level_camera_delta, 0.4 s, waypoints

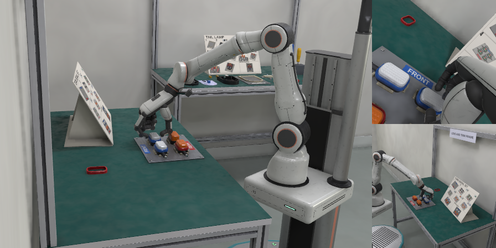R -103 629 1735, 4 100 2, -95 4 -31, 27, tips 24 33 155, 24 100 156, 9 62 104, -14 57 92, -31 56 84. Base. Camera 1459, 1 31 95, 100 -4 0

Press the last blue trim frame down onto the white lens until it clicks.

R500499500500500502498t500503500i500499500m499500501r500500502l501500501 B500500500
